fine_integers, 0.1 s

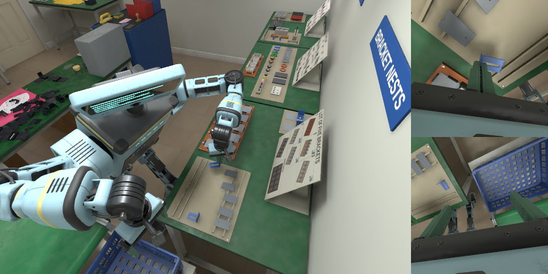R 469 -312 312, 0 0 -100, 0 -100 0, 110. L 426 162 69, -5 2 -100, -76 -65 2, 1. Base. Camera 729 -397 923, -39 56 -73, 84 54 -3
46914,-31182,31200,-31408,-9,-38,11000,42569,16197,6856,28523,-13106,-840,147,0,0,0

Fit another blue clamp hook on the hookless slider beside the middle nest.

46919,-31189,31082,-31412,-3,-9,11000,41099,20167,6901,29557,-10712,-1076,47,4,4,1
